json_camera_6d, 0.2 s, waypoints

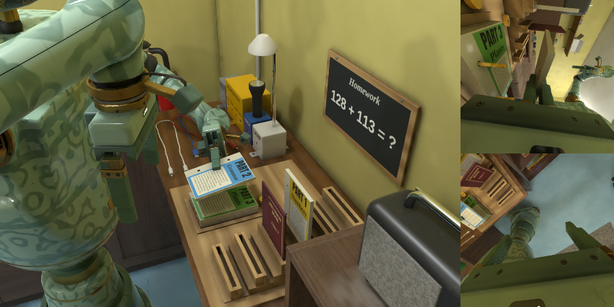R -119 38 560, 5 82 56, -9 57 -82, 110. L -33 38 1050, 7 59 -80, -19 -78 -59, 8. Base. Camera 738, -5 -82 -56
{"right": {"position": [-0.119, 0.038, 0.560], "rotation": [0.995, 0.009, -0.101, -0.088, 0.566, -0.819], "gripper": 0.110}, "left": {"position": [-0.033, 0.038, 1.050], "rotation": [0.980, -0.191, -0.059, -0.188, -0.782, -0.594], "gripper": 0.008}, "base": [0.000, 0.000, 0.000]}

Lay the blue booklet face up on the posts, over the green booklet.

{"right": {"position": [-0.119, 0.038, 0.560], "rotation": [0.995, 0.009, -0.101, -0.088, 0.566, -0.820], "gripper": 0.110}, "left": {"position": [-0.028, 0.055, 1.066], "rotation": [0.995, -0.098, 0.020, -0.070, -0.822, -0.565], "gripper": 0.000}, "base": [0.000, 0.000, 0.000]}
